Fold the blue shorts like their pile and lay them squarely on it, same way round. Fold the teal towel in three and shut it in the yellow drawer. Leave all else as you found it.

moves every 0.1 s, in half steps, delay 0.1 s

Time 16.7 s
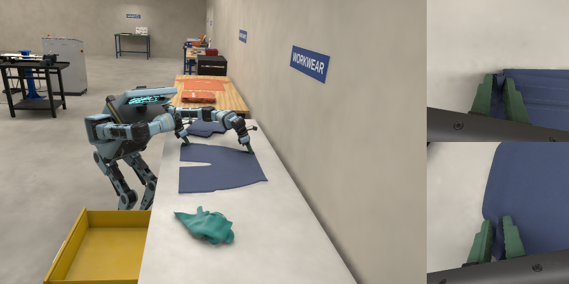C523 R472706712543588522545500411017e411656631 L575705686547588493487500401016e504663751

R503506495501500503497 L500508496500500500497
R504506493 L501506494
R503506495 L501508494
R503506495 L501508494
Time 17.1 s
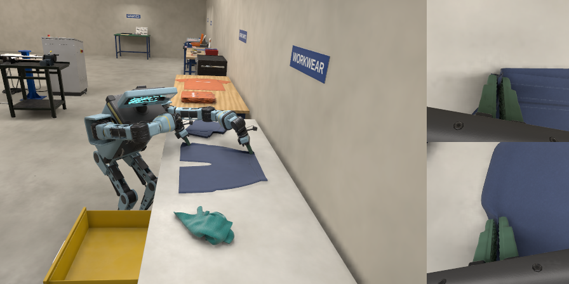C523 R472706710542588522545501411006e411656631 L575705685547588494487500401006e503663750

R504506493 L501506494
R503506495500500500490
hold
hold
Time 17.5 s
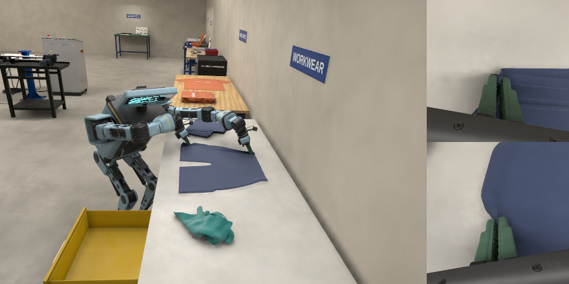C523 R472706710542588522545501411004e411656630 L575705684547588494487500401006e503663749

hold
hold
R501480489503498504500 L500498496
R501456480506496505500 L500486496
R502442479508496506500 L501478494
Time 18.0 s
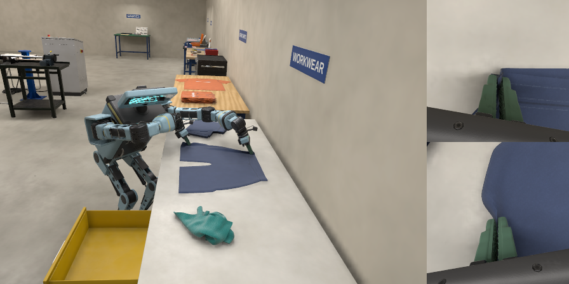C523 R473703708541588524546502411004e410656629 L575704684547588494486500401006e503663749

R500440479506496505500 L500474496499498502500
R501446473507498504500e482482482 L500478496
R502454467509502505500 L500482496
R502456465511502506500 L499482493
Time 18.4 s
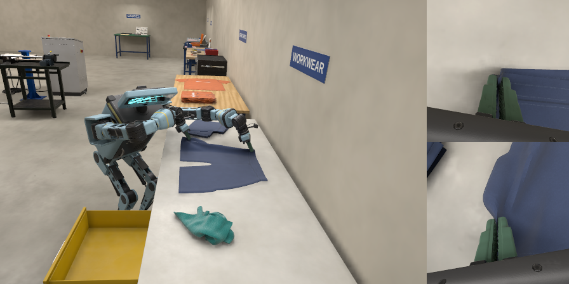C523 R473691703537588529547509412004e407653626 L575699683546589494487500401006e502661746

R502458467511502506500 L501480494
R502458467510502503500 L500482496501498498500
R502456467510502503500 L500484496
R502456465509504505500 L501484494500498500500
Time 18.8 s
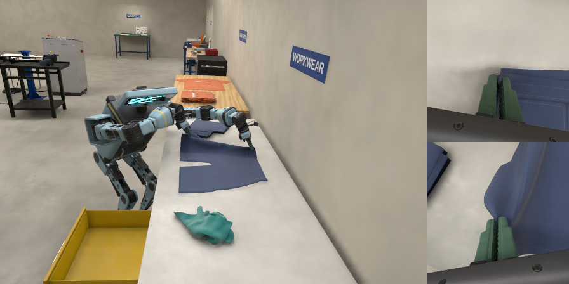C523 R474682695535587535546517413004e403652621 L575695682546588495488500401006e501659744

R502458465509504505500 L501484494
R502460465507504504500e482488486 L501484494
R502462465506504501500 L500486491
R502462467506504501500 L500486491500498500500
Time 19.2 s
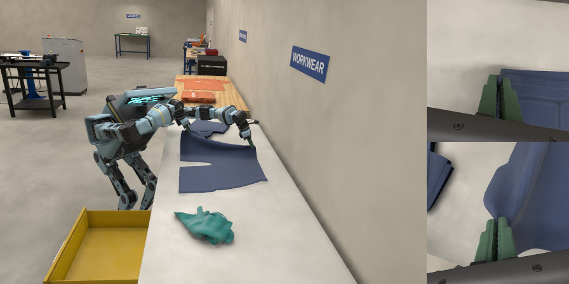C523 R474672688534585539542524412004e400651619 L575692680546589495489500401006e499657740

R501464464505506503500 L500490491
R502460465504506502500 L500486491
R502460467504506500500 L497486492
R502462467506506501500 L499486493499498497500
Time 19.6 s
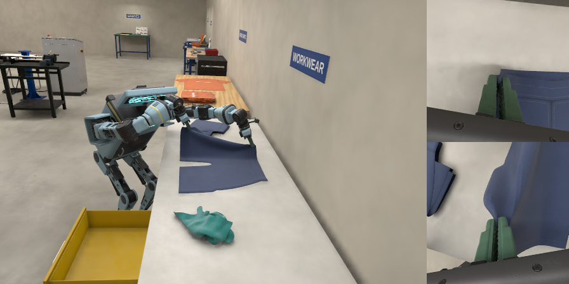C523 R475664680535584541538527412004e398648617 L575689678546589495490500401006e497655736

R501464469 L500488491
R501476480502502501500
L500498500
hold
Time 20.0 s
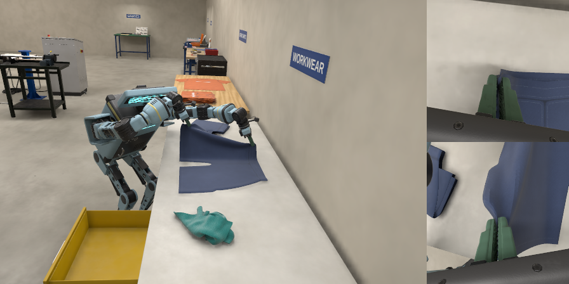C523 R475658674535583542536529411004e396646616 L575687677547588495490500400006e496654733

hold
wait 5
B501499500
B505495500
R498500499 B510490500
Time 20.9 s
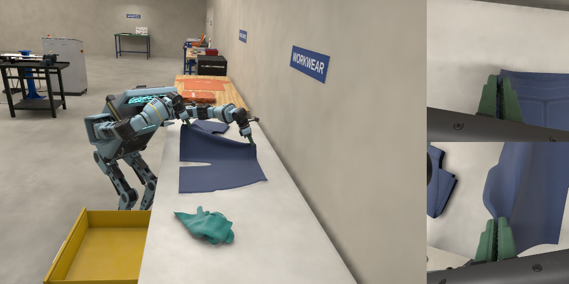C523 R475658675535584542536529411004e396646615 L575687677547588495490500400006e496654732

B517484500
B523478499
B527473499
B531469499
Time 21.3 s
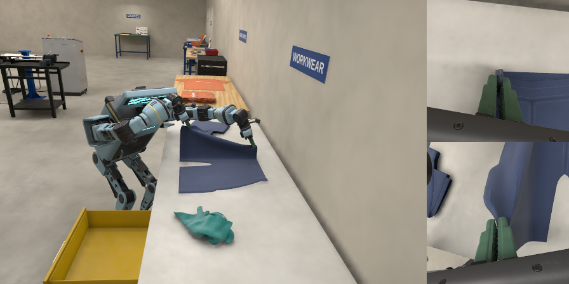C523 R476658666535584542536529411004e397646607 L576687668547588495490500400006e497654724

B534467500
B536465500
B536465499
B535466499
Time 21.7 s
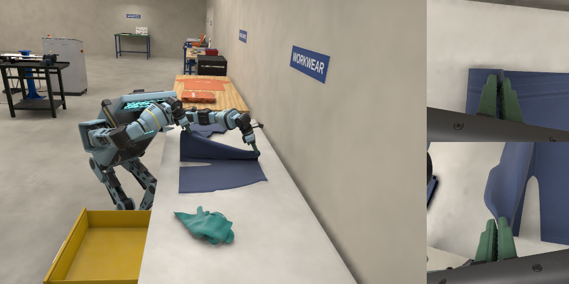C523 R478658645536584542536529411004e398646586 L577687647547588495490500400006e498654703

B533468499
B530470500
B526474500
L500498500500500500500 B522479500
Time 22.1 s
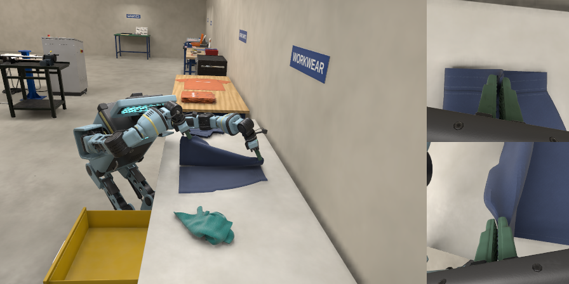C523 R479658624536583542536530411004e400646566 L579687626547588495490500401006e500654683

B516485499
L501500503 B510490499
hold
hold
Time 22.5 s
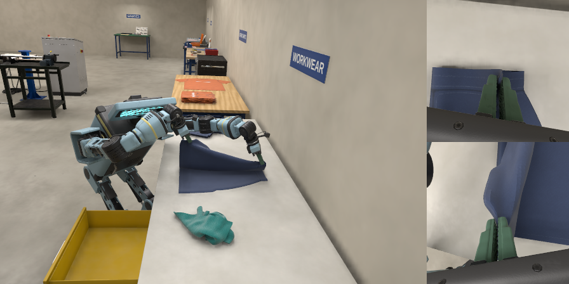C523 R480658613536583542535530411004e401646555 L580687615547588495490500401006e501654671

hold
hold
hold
L500500500
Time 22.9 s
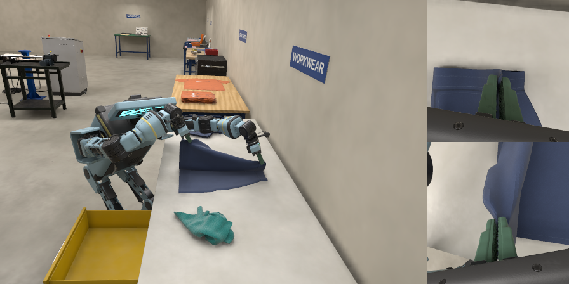C523 R480658614536584542535529411004e401646555 L580687616547588495490500401006e501654671

hold
hold
R500500500
hold
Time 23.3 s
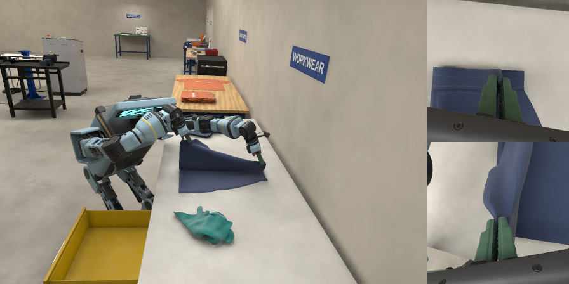C523 R480658613536583542535529411004e401646555 L580687615547588495490500401006e501654672

hold
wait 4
R501510480500504500500 L499502497
R501522460501508503500 L500504496
R501526451501508503500 L499506493
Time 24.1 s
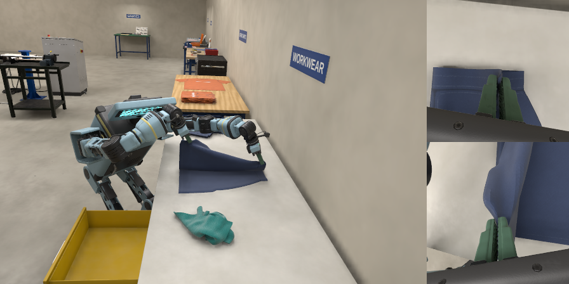C523 R480659612536584541535529411004e400647554 L580687615547588495490500401006e501654672

R502526454501508503500 L499506493
R503526456501510503500 L499506493
R502526454501510503500 L501504494
R502524454499508502500 L501504494
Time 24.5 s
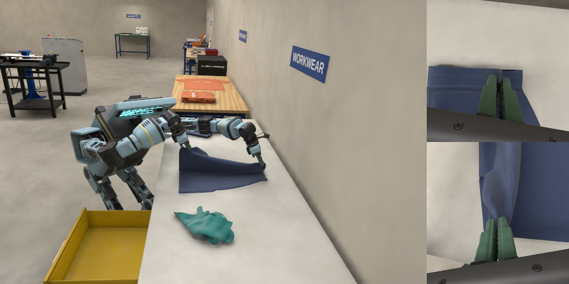C523 R481665602537584540528531409004e397651550 L580689614547588495490500401006e500655670

R502526454499510502500 L499506493
R503536456501512503500 L498510495
R500548457501512503500e481520481 L498512495499498497500
R500554457500512504500e478518482 L501514494
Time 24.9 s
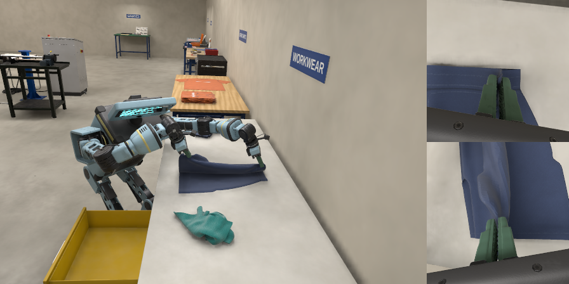C523 R481671592539584537521531407004e393655546 L579690612547588495490500401006e499656668

R502552458500512504500 L500516496
R502554458500512504500 L499516493501500498500
R501554460498512504500 L501516494
R500550470499512502500 L500516496
